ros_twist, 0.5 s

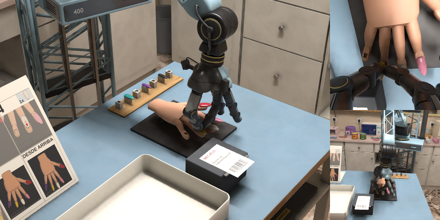R 796 3 899, 2 -16 -99, -11 98 -16, 0, tips 0 -15 175, 30 100 173, 0 6 175, -30 108 170. Camera 1778 -735 1751, -71 45 -55, 54 84 -2

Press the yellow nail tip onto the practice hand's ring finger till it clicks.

twist: {linear: {x: 0.000, y: 0.002, z: -0.005}, angular: {x: 0.00, y: 0.00, z: 0.00}}
gripper: {position: 0.000}
thumb: {thumb_x: 0.000, thumb_y: 0.000, thumb_z: 0.000}
index: {index_x: 0.000, index_y: 0.000, index_z: 0.000}
middle: {middle_x: 0.000, middle_y: 0.000, middle_z: 0.000}
ring: {ring_x: 0.000, ring_y: 0.000, ring_z: 0.000}
